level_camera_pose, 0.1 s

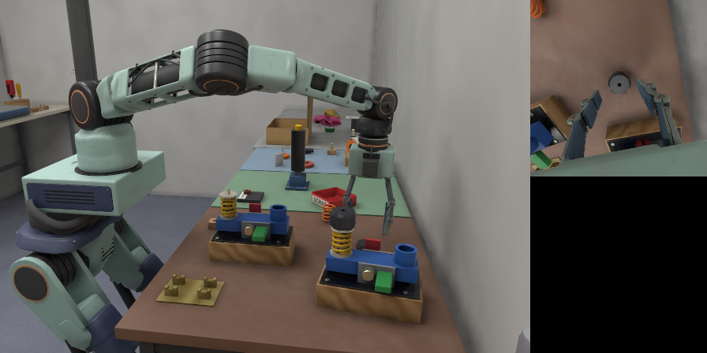R 233 401 928, 0 100 0, 96 0 -29, 71. Base. Camera 483, 0 29 96, 100 1 0
R558600482500600500596500471071 B500500500

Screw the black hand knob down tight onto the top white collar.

R559603482500600500596500471071
